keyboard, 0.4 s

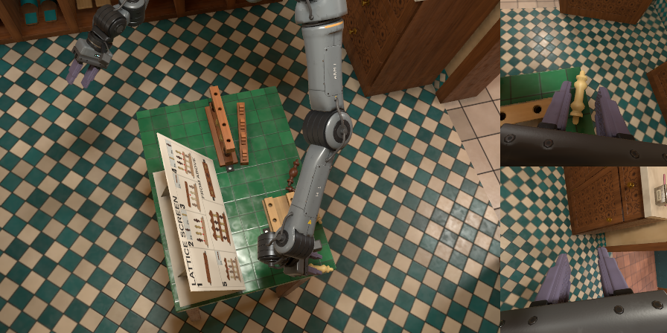R -411 1182 749, -52 67 -53, -67 -71 -23, 38. L 295 1284 238, 70 71 -6, -8 0 -100, 34. Base. Camera 2156, 8 92 38, 100 -8 0

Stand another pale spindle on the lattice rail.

L> a1 f16 w1
